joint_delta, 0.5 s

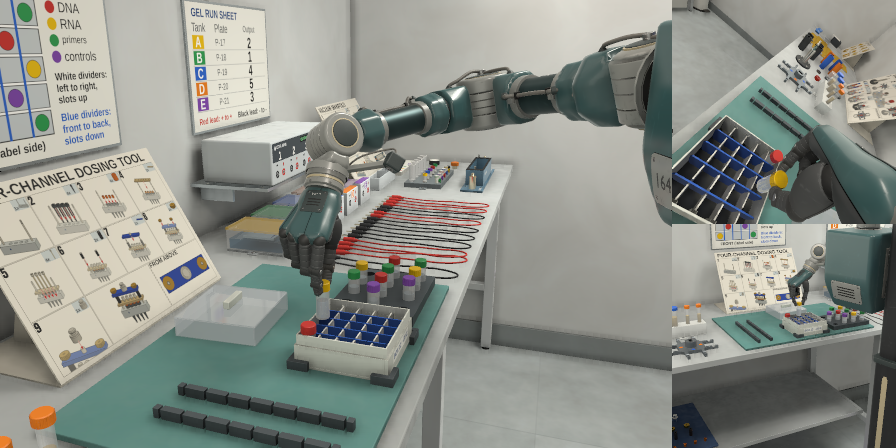R joints 73 65 -83 103 105 -55 -44, 495 -187 115, 0 -2 -100, 29 96 -2, 10, tips 15 28 124, 16 60 125, 7 45 63, -11 42 56, -22 42 51. Torso joints 697. Camera 420 603 439, 6 -96 -28, -100 -6 -2

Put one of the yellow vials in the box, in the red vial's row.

R467489493483489530479490t501511497i501489497m500500500r500500500l501499500
